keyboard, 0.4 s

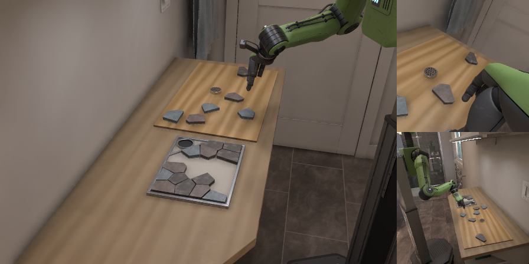R 174 610 1296, -21 98 2, 10 0 99, 34, tips 15 13 124, 15 80 125, 6 44 74, -10 40 66. Base. Camera 732, 0 53 85, 100 -1 0

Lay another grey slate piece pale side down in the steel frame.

> a6 f9 w12 i1 q9 l1 z16 thumb 0 -14 0 index 0 14 0 B 0 0 0.1
